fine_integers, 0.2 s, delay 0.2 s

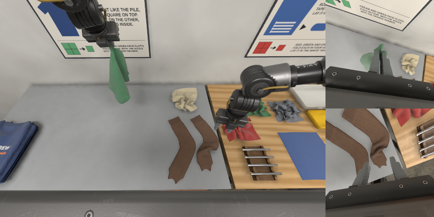R 421 -280 1039, -1 0 -100, -23 -97 0, 50. L 672 218 1312, 63 6 -77, 10 -100 0, 5. Base. Head 0 54. Camera 124 1 1618, 58 0 -81, 0 -100 0
42087,-27993,103911,-31173,3632,96,4981,67164,21798,131200,-29235,-1416,-10483,465,0,0,0,11,9497

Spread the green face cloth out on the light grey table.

42050,-28049,103900,-31169,3632,97,4981,71869,26216,127422,-29101,-1169,-11049,0,-1,0,3,21,9490
